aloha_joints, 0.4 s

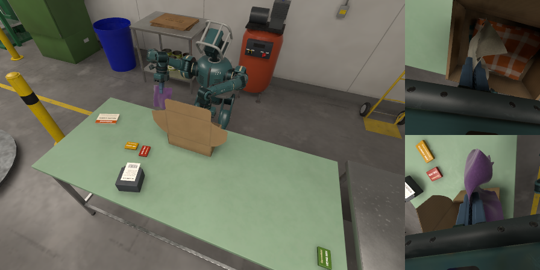R joints 126 34 -94 78 -75 100 -45, 521 -192 1099, 28 1 -96, -96 0 -28, 3. L joints 118 8 -115 41 116 -99 28, 604 147 1007, 5 11 -99, -1 -99 -11, 3. Torso joints 246. Base. Camera 1434 411 1857, -64 -22 -74, -35 94 2
[2.057, 0.138, -2.003, 0.713, 2.023, -1.725, 0.482, 0.03, 2.202, 0.598, -1.635, 1.364, -1.307, 1.754, -0.787, 0.02, 0.246, 0.000, 0.000, 0.000]

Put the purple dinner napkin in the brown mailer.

[2.028, 0.146, -1.999, 0.775, 2.011, -1.675, 0.533, 0.04, 2.203, 0.598, -1.635, 1.364, -1.306, 1.754, -0.788, 0.00, 0.246, 0.000, 0.000, 0.000]
